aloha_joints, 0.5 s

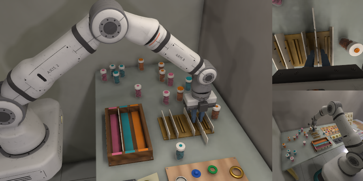R joints 1 52 80 0 48 -86, 700 -10 25, 1 0 -100, 100 -8 1, 18. Torso joints 464. Base. Camera 347 -622 704, 14 78 -61, 97 -22 -5
[0.017, 0.900, 1.397, 0.001, 0.838, -1.506, 0.17, 0.464, 0.000, 0.000, 0.000]

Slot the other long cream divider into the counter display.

[0.017, 0.900, 1.397, 0.001, 0.839, -1.506, 0.00, 0.464, 0.000, 0.000, 0.000]
